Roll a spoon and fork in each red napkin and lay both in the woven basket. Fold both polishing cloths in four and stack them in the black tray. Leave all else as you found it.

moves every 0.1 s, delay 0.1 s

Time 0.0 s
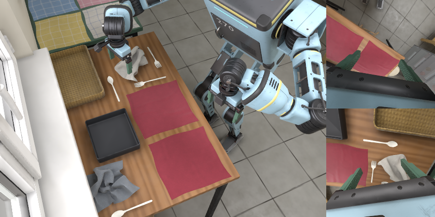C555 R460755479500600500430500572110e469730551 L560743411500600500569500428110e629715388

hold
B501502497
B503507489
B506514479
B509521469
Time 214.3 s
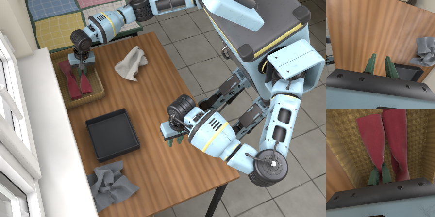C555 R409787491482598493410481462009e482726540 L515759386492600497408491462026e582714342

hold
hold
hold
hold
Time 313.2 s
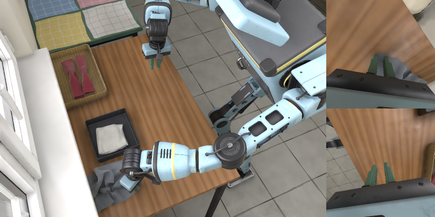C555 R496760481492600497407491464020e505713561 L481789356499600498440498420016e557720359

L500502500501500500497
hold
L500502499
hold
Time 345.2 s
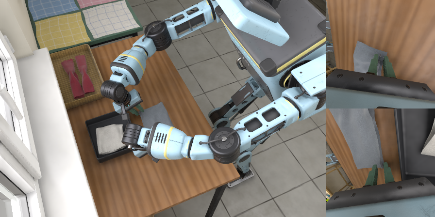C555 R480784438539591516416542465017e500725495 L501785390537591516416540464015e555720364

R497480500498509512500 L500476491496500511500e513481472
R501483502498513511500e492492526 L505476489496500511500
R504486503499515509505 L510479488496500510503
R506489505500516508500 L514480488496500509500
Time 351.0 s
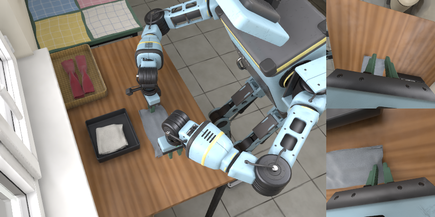C555 R492789443502600496458505591015e499733524 L516764377500600500408500461024e580707334

hold
R501503500500500499496
hold
hold
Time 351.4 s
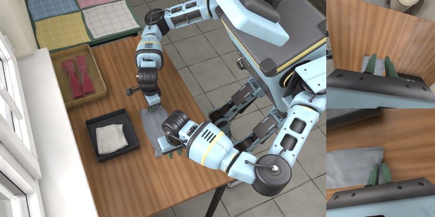C555 R492789443502600495458505591011e499733524 L516764377500600500408500461024e580707334

hold
R500503500500500500497
hold
R500503501
hold
R500503501501500500497
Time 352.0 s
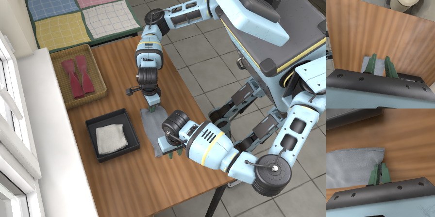C555 R493789443502600495458505591008e499733524 L516764377500600500408500461024e580707334

hold
R500503501501500500504
hold
R500503501500500500495
hold
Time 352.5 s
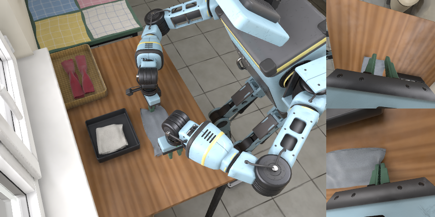C555 R493789443502600496458505591003e499733524 L516764377500600500408500461024e580707334

hold
hold
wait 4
R500498500501500500500
R501491499502500500500
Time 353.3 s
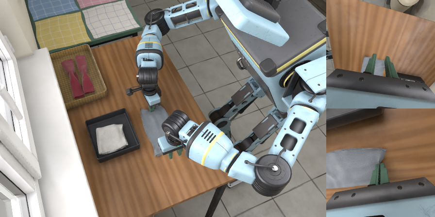C555 R493789443502600495458505591002e499733524 L516764377500600500408500461024e580707334

R501483497503500501500
R502478496503500501500
R503477494502500501500
R503478492
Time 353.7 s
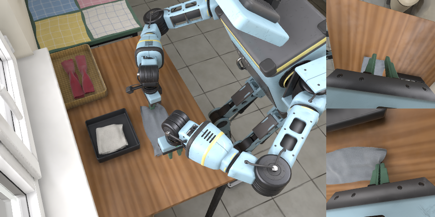C555 R493781442501600499458501591002e498730521 L516764377500600500408500461024e580707334

R504478490501500500500
R505479488
R506481485
R506483483e498489483
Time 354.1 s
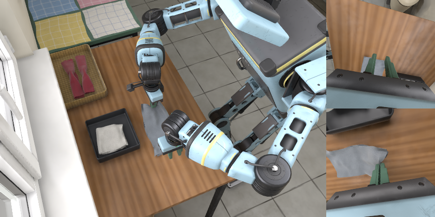C555 R495772437500600500458500591002e497727516 L516764377500600500408500461024e580707334

R505486485
R504490488
R503495493
R501498498
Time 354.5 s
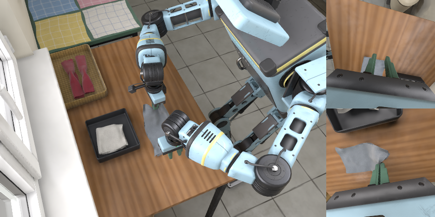C555 R497767431500600500458500591002e496723509 L516764377500600500408500461024e580706334

hold
hold
R501492497500498501500 L504499498
R502483494500496501500 L508497495500500501500
R504473490499494502500e497482490 L512494492
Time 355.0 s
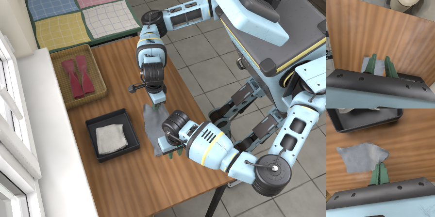C555 R498765431500600500457500590002e496722508 L516764377501600500408500461024e581706333

R504469488499493502500e496471489 L514493491499500502500
R504467488500492502500e497470489 L515493491
R504469489500492501500e499475489 L515493492
R503471490499492501500e500477490 L515494493500500501500
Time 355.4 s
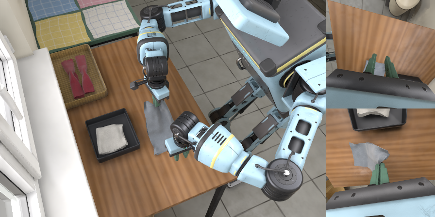C555 R499753426497600499448499586002e495712504 L522761373498600499408497462024e587705329

R502473491499492502500e500474493 L513494493
R501476494499492502500e500478496 L513495494499500501500
R500479496500491502500 L513496495499500501500
R499481498500489503500 L511496496
